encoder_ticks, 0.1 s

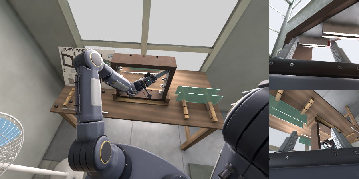R joints -65 39 -110 94 -133 -91 75, 425 -243 377, 22 38 -90, -87 50 0, 81. L joints 20 56 15 103 113 78 51, 585 69 267, 60 -70 39, 68 20 -71, 81. Torso joints 503. Base. Camera 43 30 750, 57 24 -78, 39 -92 0
1312,2487,800,3122,540,1009,2902,81,2274,2690,2213,3221,3332,2930,2631,81,503,0,0,2048

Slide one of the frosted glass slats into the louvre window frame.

1313,2489,802,3111,534,1012,2895,41,2287,2687,2208,3229,3319,2940,2634,81,503,0,0,2048
